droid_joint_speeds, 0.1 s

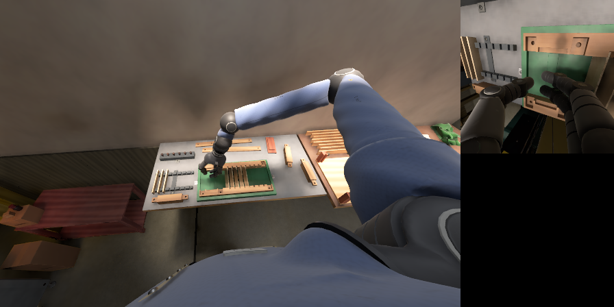R joints 83 38 -109 118 -50 -14 -97, 618 -29 89, 6 35 -94, -17 -92 -35, 12, tips 0 -18 177, 15 17 178, -15 16 178. Torso joints 926. Base. Head -15 50. Camera 132 -26 836, 61 -16 -77, -26 -97 0

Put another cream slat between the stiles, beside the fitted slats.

[0.03, -0.56, 0.09, -0.32, -0.31, 0.10, 0.37, 0.92, 0.000, 0.000, 0.000, 0.000, 0.000, 0.000, 0.000, 0.000, 0.000, 0.001, 0.000, 0.000, 0.00, 0.00, 0.00]
